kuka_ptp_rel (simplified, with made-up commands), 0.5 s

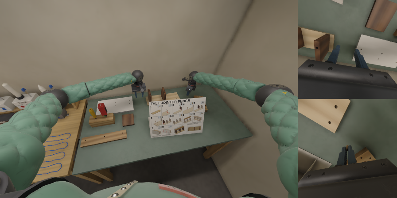R joints 72 35 -97 63 84 -67 -30, 937 -323 90, 0 0 -100, 87 -50 0, 6. L joints 62 34 -79 90 -113 85 -111, 816 132 161, 0 0 -100, -26 97 0, 45. Torso joints 902. Base. Camera 148 4 859, 67 5 -74, 7 -100 0

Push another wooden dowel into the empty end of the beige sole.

R: PTP_REL {A1 -0.84, A2 -5.49, A3 -0.29, A4 -0.87, A5 -1.90, A6 0.49, A7 5.24}
R: GRIP(0.0)
SET_base({forward 0.0, left -0.1, turn_left -0.05})
